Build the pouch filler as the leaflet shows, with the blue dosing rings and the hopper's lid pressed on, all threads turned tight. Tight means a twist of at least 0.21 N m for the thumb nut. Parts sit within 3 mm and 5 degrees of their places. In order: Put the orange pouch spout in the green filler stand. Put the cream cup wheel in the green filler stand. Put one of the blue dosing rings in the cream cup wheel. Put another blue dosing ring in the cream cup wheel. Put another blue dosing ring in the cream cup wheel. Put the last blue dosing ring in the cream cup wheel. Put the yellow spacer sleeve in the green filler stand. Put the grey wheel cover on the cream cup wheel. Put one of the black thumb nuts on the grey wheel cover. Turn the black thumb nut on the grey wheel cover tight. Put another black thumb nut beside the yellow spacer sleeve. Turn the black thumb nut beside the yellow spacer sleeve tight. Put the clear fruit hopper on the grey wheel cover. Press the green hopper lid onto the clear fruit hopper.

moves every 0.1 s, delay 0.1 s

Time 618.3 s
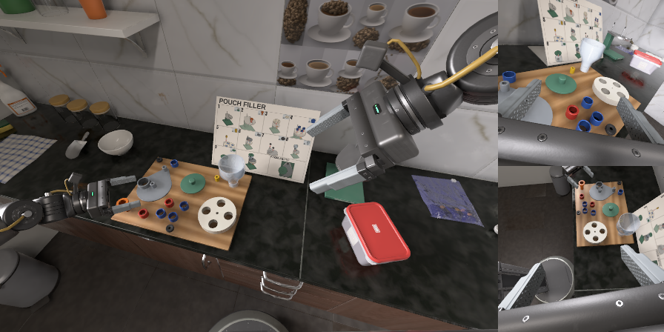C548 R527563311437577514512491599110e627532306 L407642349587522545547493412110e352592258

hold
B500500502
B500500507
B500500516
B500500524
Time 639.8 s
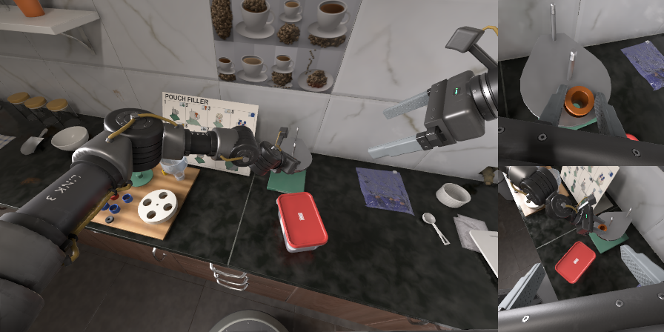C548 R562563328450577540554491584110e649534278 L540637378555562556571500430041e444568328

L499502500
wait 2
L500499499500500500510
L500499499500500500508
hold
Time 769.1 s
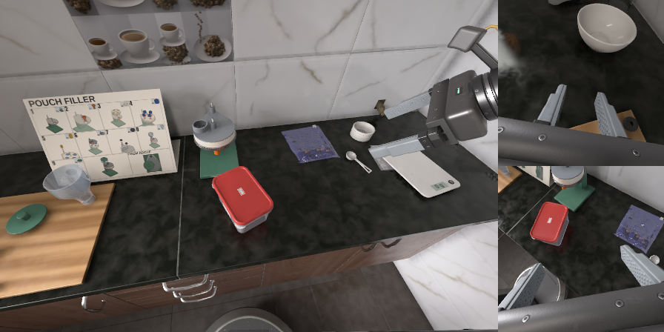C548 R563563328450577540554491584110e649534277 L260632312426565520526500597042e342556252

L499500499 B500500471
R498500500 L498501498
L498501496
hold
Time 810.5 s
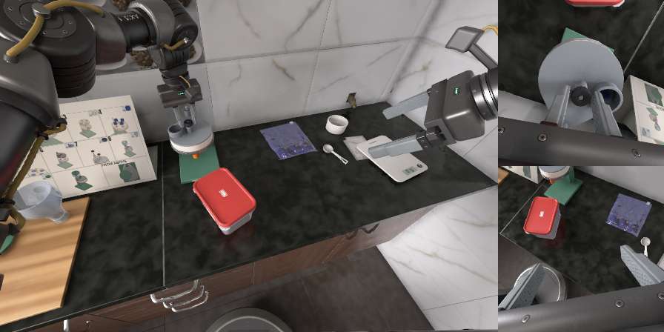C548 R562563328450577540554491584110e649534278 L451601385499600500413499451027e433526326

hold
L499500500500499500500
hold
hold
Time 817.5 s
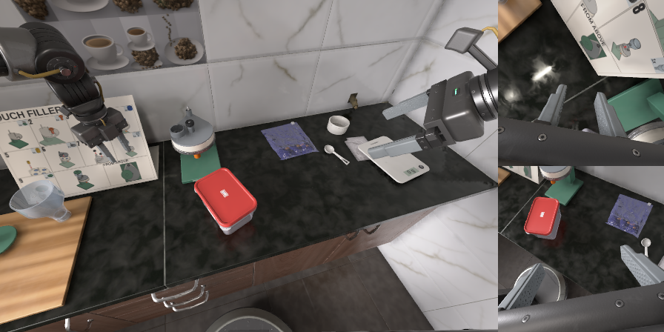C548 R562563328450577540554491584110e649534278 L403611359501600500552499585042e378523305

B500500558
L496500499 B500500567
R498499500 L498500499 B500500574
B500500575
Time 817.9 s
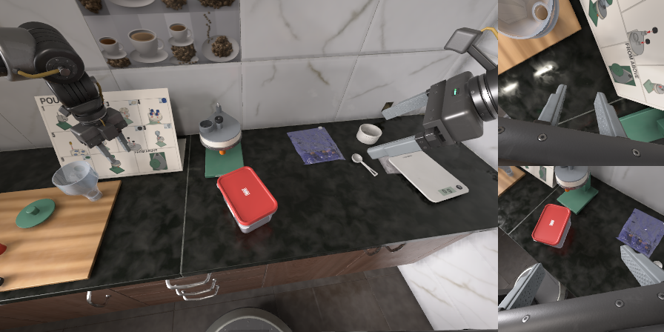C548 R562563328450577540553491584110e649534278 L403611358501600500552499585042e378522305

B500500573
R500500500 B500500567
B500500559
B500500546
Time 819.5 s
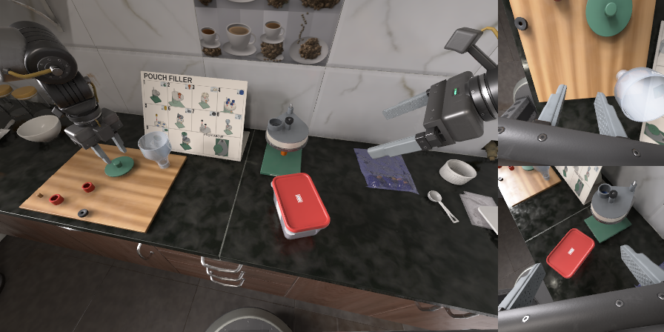C548 R562564328450577540554491584110e649534278 L400610356501600500548499588042e375523302

L459526470500484500500
L458530470500483500500
L460532470500484500500
L462534471500484500500e475520472
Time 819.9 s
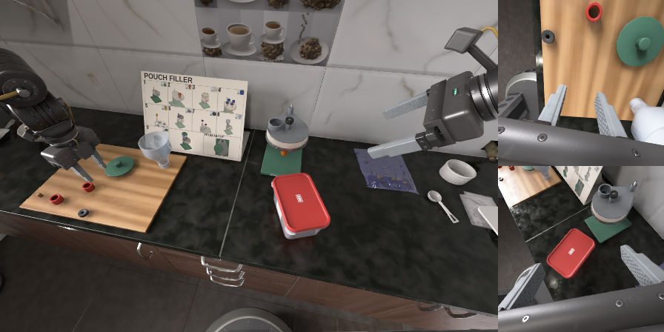C548 R562563328450577540553491584110e649534278 L386619346501600501529499596042e363530292

L463534472500485500500e477522472
L467534475500486500500e480527475
L472533479500489500500
L482528487500493500500
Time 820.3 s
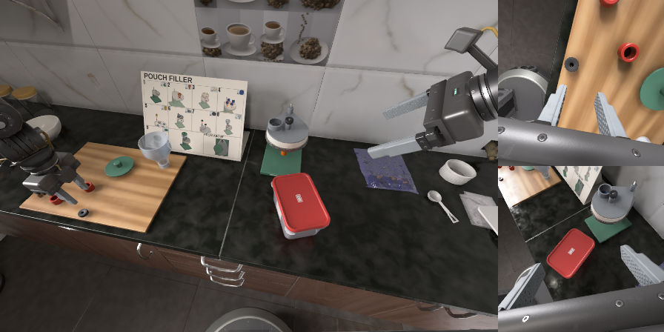C548 R562563328450577540554491584110e649534278 L372632335501600501510499600042e353539281

L491520493500496501500e495516494
L498511498e499512500
hold
hold
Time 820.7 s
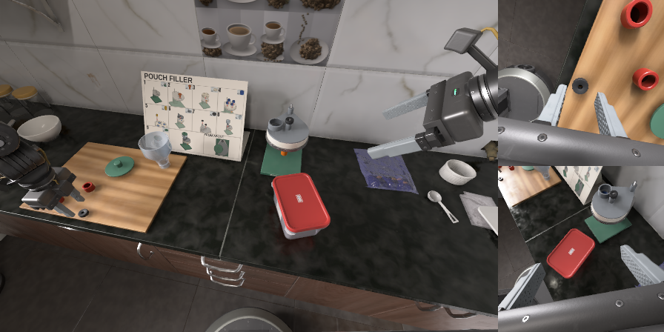C548 R562564328450577540554491584110e649534278 L367641331500600500502500600042e351546278

hold
hold
L501504499
L501510499
L501517499
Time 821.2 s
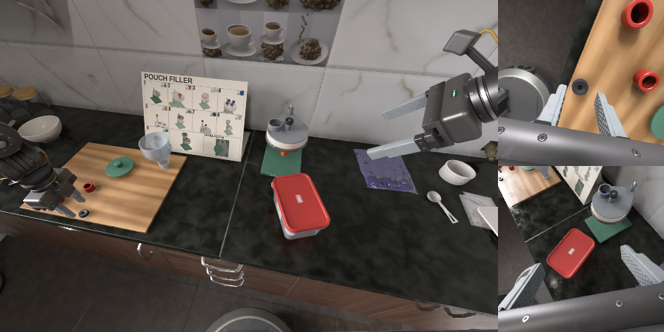C548 R562564328450577540554491584110e649534278 L367642331500600501503499600042e351546278

L501520500
L501518500
L500513500
hold
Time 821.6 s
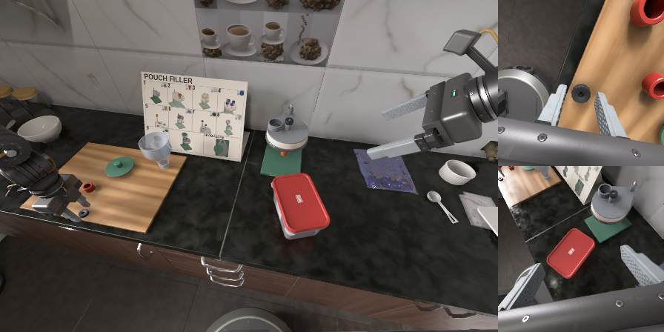C548 R562564328450577540554491584110e649534278 L367649331500600500502500600042e352550280

L500502499
hold
L500500500500500499460
L500500500500500499460
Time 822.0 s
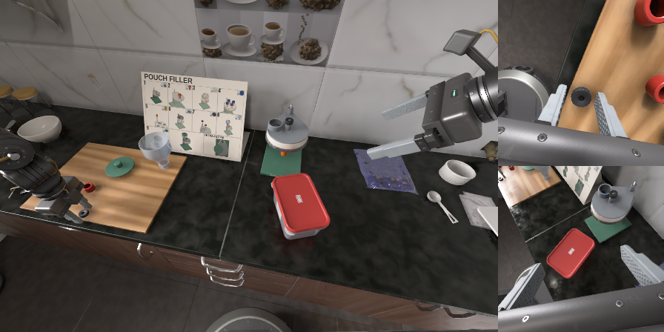C548 R562564328450577540554491584110e649534278 L367650331500600501503499600042e352550280

L500500500500500500460
hold
L500500500500500500473
hold
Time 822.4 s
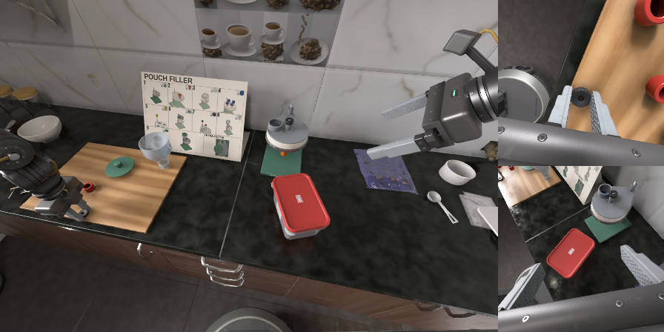C548 R562564328450577540554491584110e649534278 L367650331500600501503499600026e352550280

hold
hold
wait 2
L502488501500499500500
L503475503
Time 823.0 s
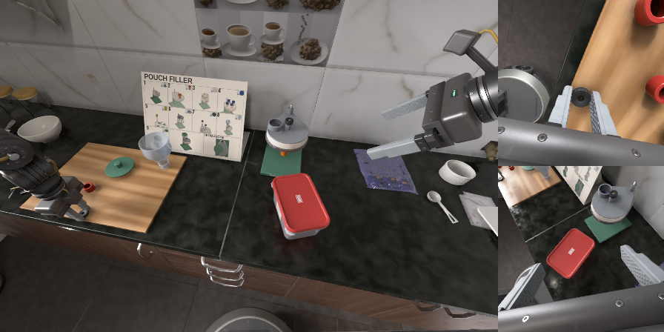C548 R562564328450577540554491584110e649534278 L367650331501600501502499600026e351550280

L508460509500497500500
L512453513499496500500
L516448518500495500500e509474511
L517448519500494500500e512471514
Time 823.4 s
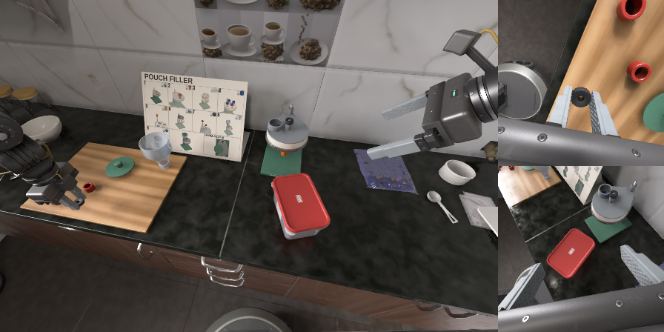C548 R562564328450577540554491584110e649534278 L370635335501600501498499600026e352546280

L517449520500494500500e515466515
L518449520499494500500e518465517
L518450520499494500500e521461516
L518449520500493500500e522463515
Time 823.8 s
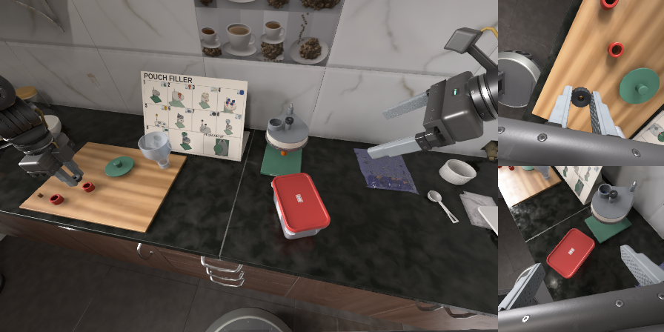C548 R562563328450577540554491584110e649534278 L378613343501600501489499599026e359529287

L518450520500493500500e525461514
L518452520500493500500e526465514
L516460518500494500500e526469513
L514471515500495500500e523476511
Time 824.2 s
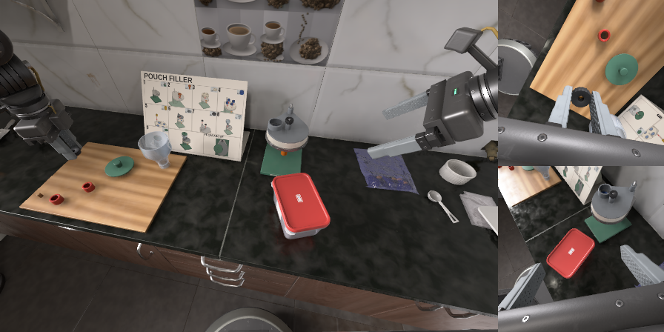C548 R562563328450577540554491584110e649534278 L384597350501600501482499598026e366518290

L508484510500497500500e515485507
hold
hold
hold
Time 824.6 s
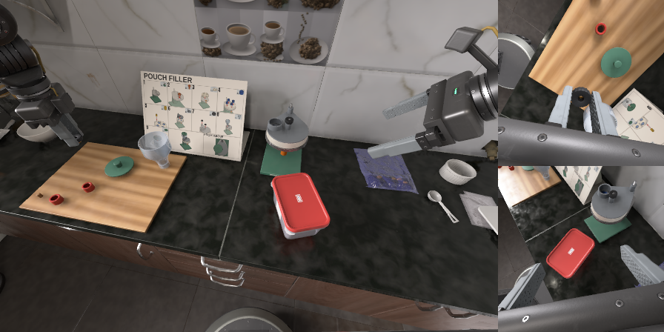C548 R562563328450577540554491584110e649534278 L386591353501600501478499598026e372512293

hold
L501500500
hold
L501500500
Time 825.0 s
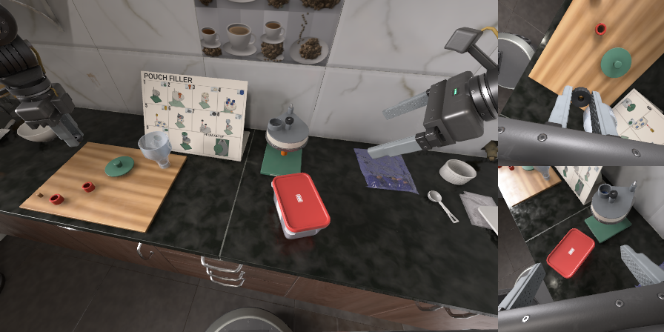C548 R562563328450577540554491584110e649534278 L386591353501600501478499598026e372512293

L501500500
hold
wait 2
B500500498
B500500491
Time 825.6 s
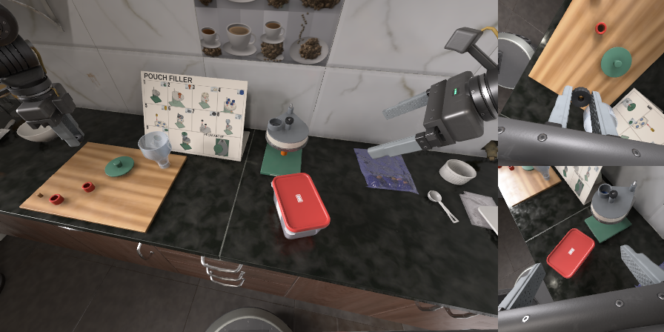C548 R562563328450577540554491584110e649534278 L387591353501600501478499598026e372512293

B500500480
B500500468
R502500499 L502499500 B500500458
R503500499 L503499501 B500500449
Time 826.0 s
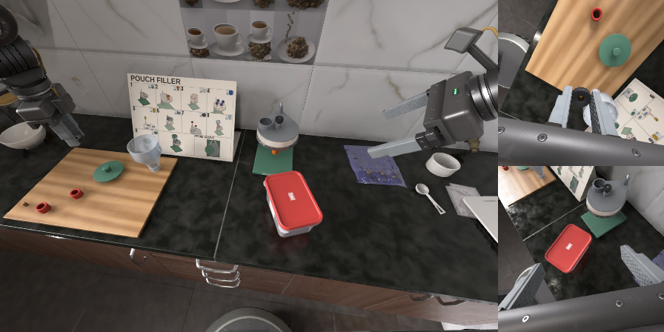C548 R562563328450577540554491584110e648534280 L387591353501600501478499598026e371512291

B500500441
B500500433
B500500427
B500500422
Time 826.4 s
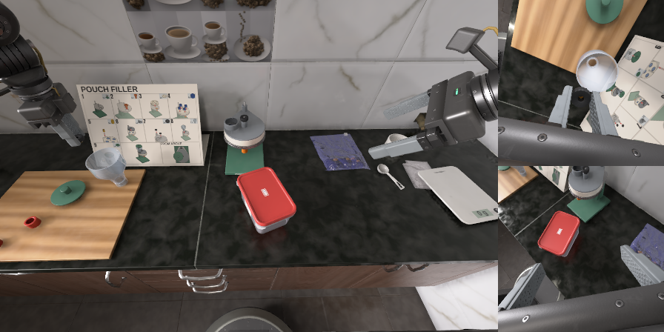C548 R563563328450577540554491584110e648534282 L387591353501600501478499598026e371512290

R501500499 L501499500 B500500419
B500500416
B500500415
B500500416
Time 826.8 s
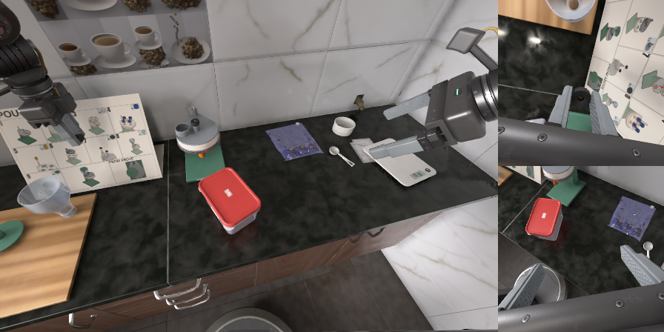C548 R563563328450577540554491584110e647534282 L387591354501600501478499598026e370512290

B500500419
B500500423
B500500428
B500500435
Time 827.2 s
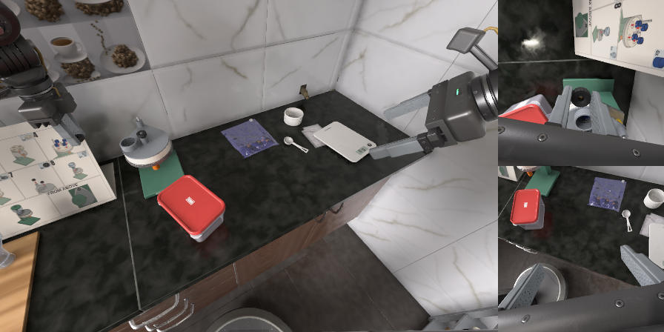C548 R563563328450577540554491584110e649534277 L387591354501600501478499598026e372512294

B500500443
R499500500 L499500499 B500500451
B500500461
L498500499 B500500472
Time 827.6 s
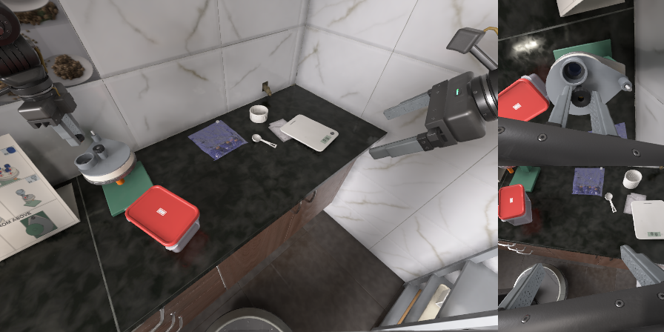C548 R563563328450577540554491584110e648534280 L387591353501600501478499598026e371512292

B500500483
R498499501 L497501499
L498501499
hold
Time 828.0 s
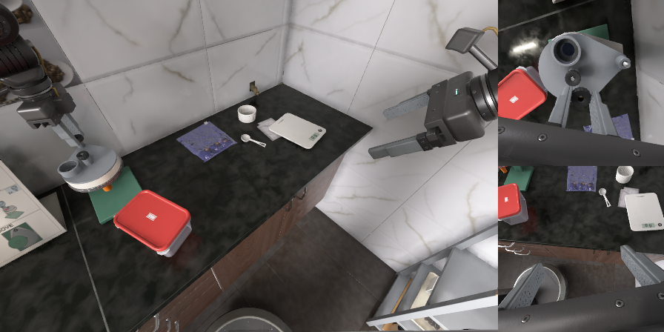C548 R563563328450577540554491584110e649534278 L387591353501600501478499598026e372512294

hold
hold
hold
L499498501500499500500
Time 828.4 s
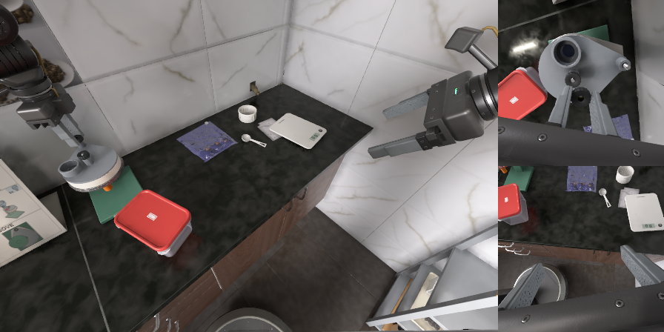C548 R563563328450577540554491584110e649534278 L387591353501600501478499598026e372512293

L498497502500498500500
L496497506500495500500
L494498509500492500500
L491500514500488500500
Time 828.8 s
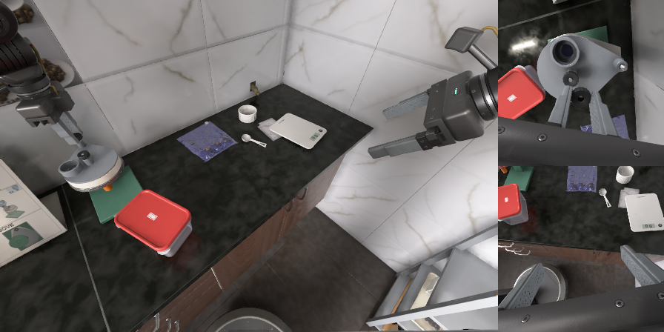C548 R563563328450577540554491584110e649534278 L386590355501600501474499597026e373512294

L489502518500486500500
L487505521501484500500
L486507521501483500500
L485507521501482501500
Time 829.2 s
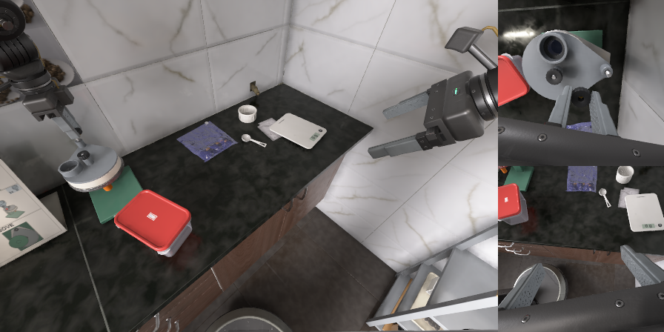C548 R563563328450577540554491584110e649534278 L381591361501600501456499590026e376514299

L486507520500483501500
L489508517500486500500
L492509513500489500500
L495509508
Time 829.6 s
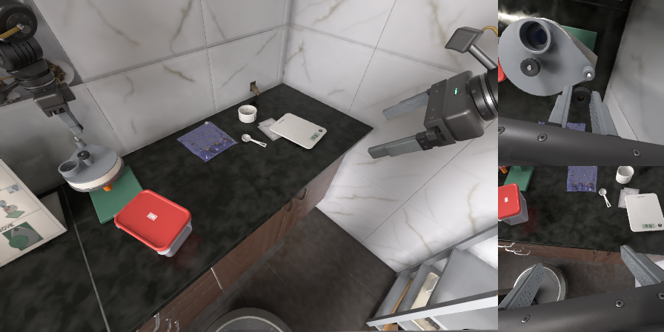C548 R563563328450577540554491584110e649534278 L376595369501600501437499578026e382519307

L497508504501497500500
hold
hold
hold
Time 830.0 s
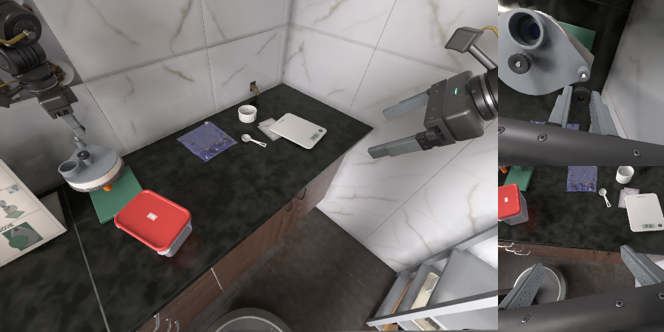C548 R563563328450577540554491584110e649534278 L376597370501600502435499576026e383520308

hold
hold
L498501498
L496501497
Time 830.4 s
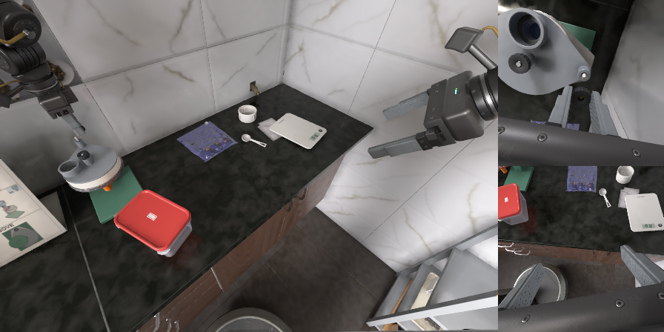C548 R563563328450577540554491584110e649534278 L376597370501600502435499576026e382520307

L495501496
L495501496
L495501495
L495501495
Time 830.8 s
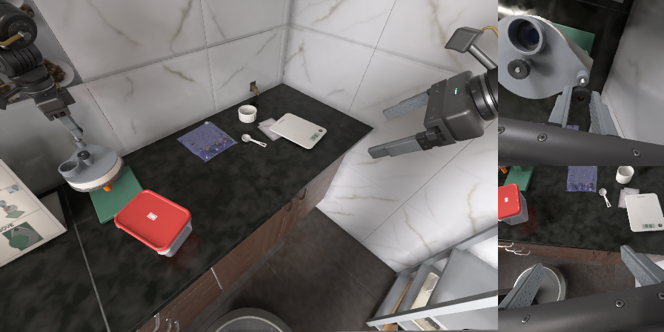C548 R563563328450577540554491584110e649534278 L374597369501600502435499576026e381521306

L495501496
L495502496
L497503498
L499505499
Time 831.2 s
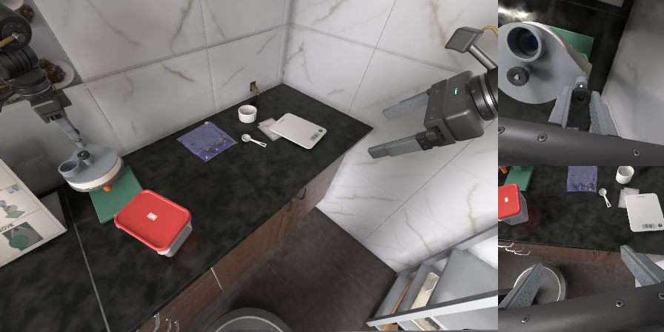C548 R563563328450577540554491584110e649534278 L372598367501600502435499576026e379521305

L500506500
L500507500
L500500500
hold
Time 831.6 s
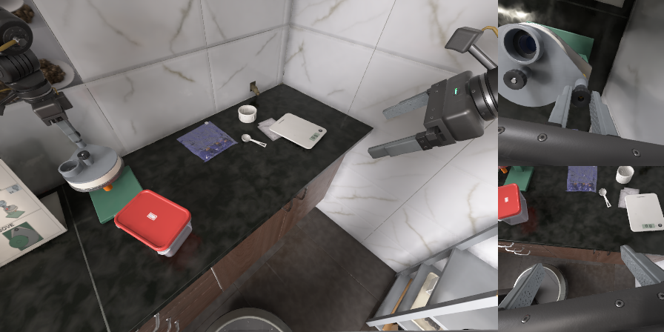C548 R563563328450577540554491584110e649534278 L372600367501600502435499576026e378522305

hold
hold
hold
hold
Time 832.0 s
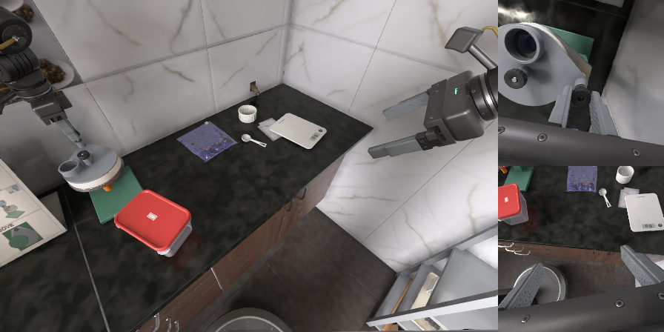C548 R563563328450577540554491584110e649534278 L372599367501600502435499576026e378522305

L501500499
hold
hold
L502500501
L501500501
